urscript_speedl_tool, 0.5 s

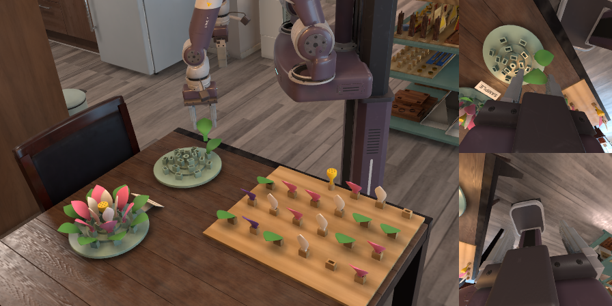R -70 660 1636, 0 100 0, 1 0 100, 94. L -127 727 1301, 2 100 0, 100 -2 4, 47. Base. Camera 872, -4 54 84, 100 7 0

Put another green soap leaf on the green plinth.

speedl(in_tool([0.000, 0.001, 0.000, 0.00, 0.00, 0.00]), a=5) # right
rq_move(0) # right
speedl(in_tool([0.108, -0.072, 0.039, -0.02, -0.01, 0.52]), a=5) # left
rq_move(153) # left
set_base([0.000, 0.000, 0.000])
